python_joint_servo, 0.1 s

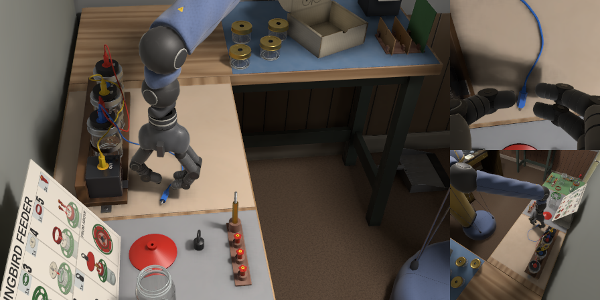R joints 84 28 -110 57 -67 7 -26, 957 -325 36, 1 0 -100, -85 53 -1, 24, tips 0 -24 159, 15 23 160, -15 23 160. Torso joints 841. Camera 1262 559 953, -34 -67 -66, -89 45 1
arm.servo_j([1.465, 0.489, -1.927, 1.001, -1.169, 0.122, -0.454])
arm.gripper.move(0.024)
arm.move_thumb(0.000, -0.024, 0.159)
arm.move_index(0.015, 0.023, 0.160)
arm.move_middle(-0.015, 0.023, 0.160)
torso.move(0.841)

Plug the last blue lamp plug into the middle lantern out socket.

arm.servo_j([1.458, 0.482, -1.929, 0.988, -1.164, 0.125, -0.463])
arm.gripper.move(0.020)
arm.move_thumb(0.000, -0.021, 0.158)
arm.move_index(0.015, 0.021, 0.159)
arm.move_middle(-0.015, 0.021, 0.159)
